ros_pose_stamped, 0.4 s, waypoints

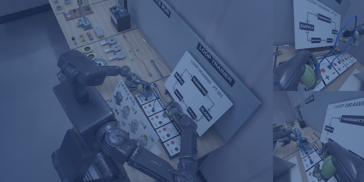R 414 -132 169, -36 63 -69, 85 52 2, 16, tips 17 25 106, 17 69 108, 6 43 74, -10 40 66, -21 39 59. L 415 34 86, -29 -75 -59, -92 38 -3, 1, tips 16 -35 106, 19 -58 107, 7 -45 63, -10 -44 56, -22 -42 51. Base. Camera -86 -566 1294, 32 47 -82, 82 -58 -1
right_pose: {position: {x: 0.4136, y: -0.1319, z: 0.1692}, orientation: {x: -0.447, y: -0.804, z: -0.202, w: 0.337}}
right_gripper: {position: 0.0164}
right_thumb: {thumb_x: 0.0171, thumb_y: 0.0249, thumb_z: 0.1061}
right_index: {index_x: 0.0170, index_y: 0.0692, index_z: 0.1075}
right_middle: {middle_x: 0.0060, middle_y: 0.0434, middle_z: 0.0742}
right_ring: {ring_x: -0.0097, ring_y: 0.0402, ring_z: 0.0658}
right_little: {little_x: -0.0214, little_y: 0.0387, little_z: 0.0594}
left_pose: {position: {x: 0.4151, y: 0.0340, z: 0.0858}, orientation: {x: 0.489, y: -0.746, z: 0.263, w: 0.367}}
left_gripper: {position: 0.0011}
left_thumb: {thumb_x: 0.0161, thumb_y: -0.0352, thumb_z: 0.1056}
left_index: {index_x: 0.0187, index_y: -0.0579, index_z: 0.1074}
left_middle: {middle_x: 0.0066, middle_y: -0.0448, middle_z: 0.0627}
left_ring: {ring_x: -0.0100, ring_y: -0.0438, ring_z: 0.0556}
left_little: {little_x: -0.0218, little_y: -0.0420, little_z: 0.0505}
base: {forward: 0.0000, left: 0.0000, turn_left: 0.000}

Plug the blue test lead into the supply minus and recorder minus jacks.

right_pose: {position: {x: 0.4136, y: -0.1321, z: 0.1691}, orientation: {x: -0.447, y: -0.804, z: -0.202, w: 0.337}}
right_gripper: {position: 0.0167}
right_thumb: {thumb_x: 0.0168, thumb_y: 0.0241, thumb_z: 0.1060}
right_index: {index_x: 0.0172, index_y: 0.0697, index_z: 0.1074}
right_middle: {middle_x: 0.0057, middle_y: 0.0436, middle_z: 0.0740}
right_ring: {ring_x: -0.0098, ring_y: 0.0412, ring_z: 0.0653}
right_little: {little_x: -0.0212, little_y: 0.0386, little_z: 0.0593}
left_pose: {position: {x: 0.4141, y: 0.0315, z: 0.0750}, orientation: {x: 0.470, y: -0.736, z: 0.287, w: 0.393}}
left_gripper: {position: 0.0000}
left_thumb: {thumb_x: 0.0171, thumb_y: -0.0444, thumb_z: 0.1022}
left_index: {index_x: 0.0209, index_y: -0.0462, index_z: 0.1002}
left_middle: {middle_x: 0.0065, middle_y: -0.0448, middle_z: 0.0628}
left_ring: {ring_x: -0.0101, ring_y: -0.0438, ring_z: 0.0554}
left_little: {little_x: -0.0220, little_y: -0.0420, little_z: 0.0498}
base: {forward: -0.0001, left: 0.0002, turn_left: 0.000}
